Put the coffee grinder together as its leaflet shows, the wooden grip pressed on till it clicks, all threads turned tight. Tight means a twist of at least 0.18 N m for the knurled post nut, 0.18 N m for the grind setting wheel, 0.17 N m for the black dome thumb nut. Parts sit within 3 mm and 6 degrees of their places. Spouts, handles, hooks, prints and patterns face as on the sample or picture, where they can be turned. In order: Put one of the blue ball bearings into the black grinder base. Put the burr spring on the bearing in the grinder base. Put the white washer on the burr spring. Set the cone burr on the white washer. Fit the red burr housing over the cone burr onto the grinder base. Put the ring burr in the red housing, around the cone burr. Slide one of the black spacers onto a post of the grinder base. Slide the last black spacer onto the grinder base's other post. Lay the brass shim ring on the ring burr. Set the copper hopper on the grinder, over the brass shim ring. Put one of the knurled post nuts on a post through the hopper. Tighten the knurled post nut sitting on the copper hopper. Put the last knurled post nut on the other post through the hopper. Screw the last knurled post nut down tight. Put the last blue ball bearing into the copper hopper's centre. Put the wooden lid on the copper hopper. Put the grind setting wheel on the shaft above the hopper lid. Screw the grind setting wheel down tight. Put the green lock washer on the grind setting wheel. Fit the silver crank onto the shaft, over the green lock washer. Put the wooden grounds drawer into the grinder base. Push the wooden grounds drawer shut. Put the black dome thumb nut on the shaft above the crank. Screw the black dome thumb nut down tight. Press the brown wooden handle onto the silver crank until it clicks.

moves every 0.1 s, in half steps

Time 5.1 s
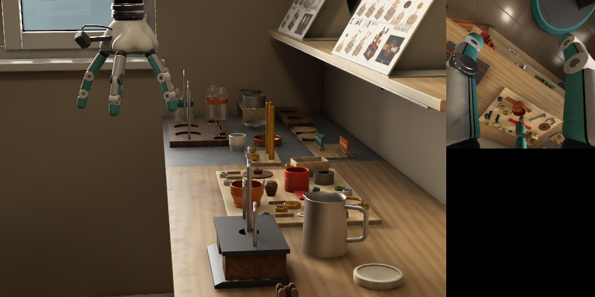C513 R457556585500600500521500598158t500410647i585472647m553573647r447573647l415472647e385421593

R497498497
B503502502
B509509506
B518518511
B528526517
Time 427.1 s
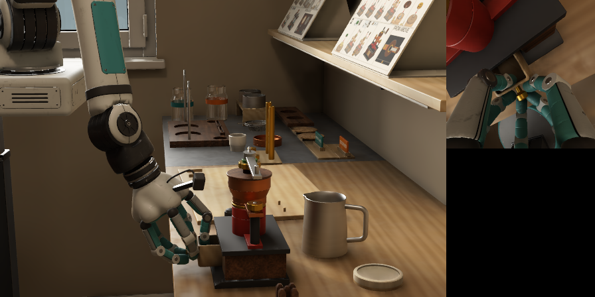C513 R485616548548588506413548492023t500476647i516497643m509515645r492514643l485497643e433468580

Rt500496499i505498500m502503500r498503500l496499500
Rt500497500i504498501l497499501
R499494501t500499500i502499501
R499482501m501501500
R497470503t500501501i504497503m503501502r496503504l497497503
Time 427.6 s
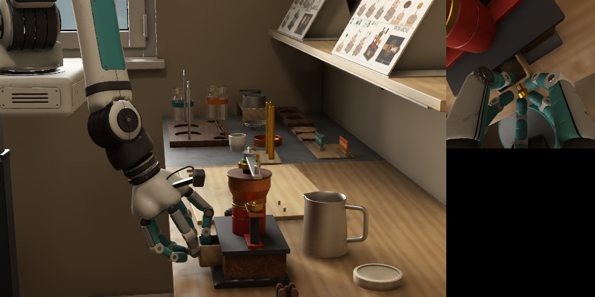C513 R485614547548588506413548492029t500473646i521495644m511518645r490517643l481495644e433467581

R491466502500500503500t500504501i500498503m501499502r497501504l500498503
R484468501500500506500t500505500r499499502
R470480497498500507500i499500500m500499500r500499500l500499500
R458494498497500511500t500504498i495501498m497495498r503495498l506502497
R453502499498500513500t500501500i498500500m500499500r501499500l501500500
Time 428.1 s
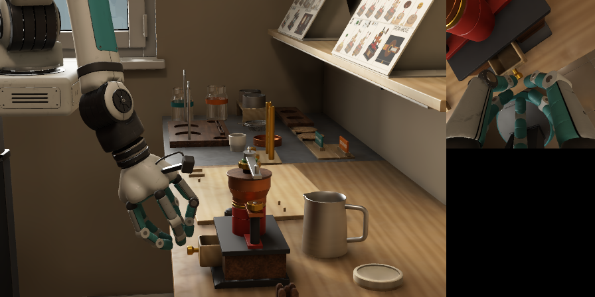C513 R478609547542591504410542491024t500479646i519494646m511516646r488516646l483494646e429461584

R459510499497500511500t500501499i498500499m499499499r501499499l502501499
R475524499498500507500t500504499i495502498m497496498r503496498l505502498
R490534501t500507497i491503495m494492495r506492495l509503495
R504532502m495493496r505493496
R515520502499500501500t500497502i504499503m503504503r497504503l494498503
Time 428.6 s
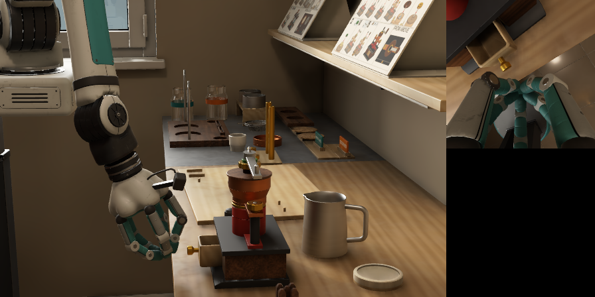C513 R474616547538593504408538491010t500485643i512496642m507510642r493510642l490496642e429465581

R522508504
R525500504
R527498506i503499501
R525498504
R525498504
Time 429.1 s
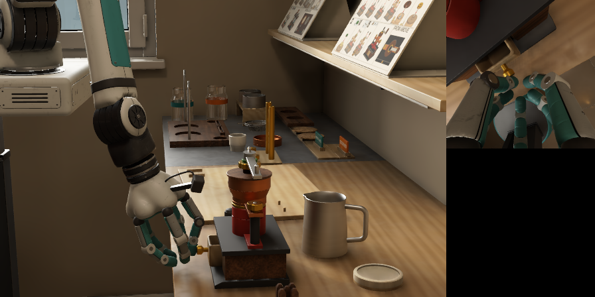C513 R481617547537593503408537491023t500481646i519494646m511516646r489516647l481494646e434466582

R525498504
R523498501
R520498501
R514498504
R511498503
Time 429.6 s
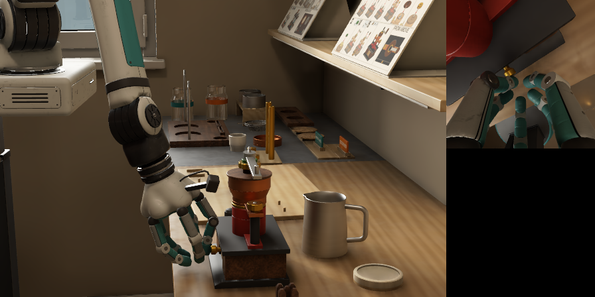C513 R487617548537593503408537491023t500481646i519494646m511516646r489516647l481494647e437467583

R507498502
R504498502t500498501
hold
Rt500496502
Rt500495502
Rt500494502
Rt500494503
R494494500t500493503
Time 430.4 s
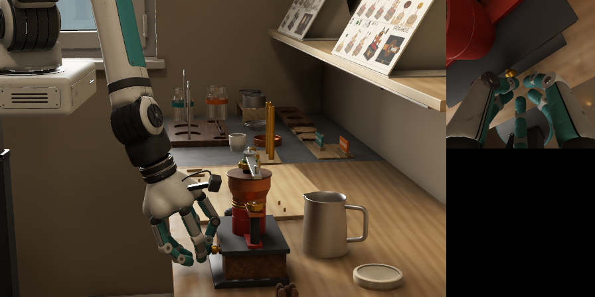C513 R487617548537593503408537491022t500482646i519494646m511516646r489516647l481494647e437468583

R489492499t500493503
R483492499t500494502
R479488500t500495501i501499500m501502500r499502500l498500500
R484474501t500499499i503499500m502503500r498503500l496499500
R494464508t500501498m502503500
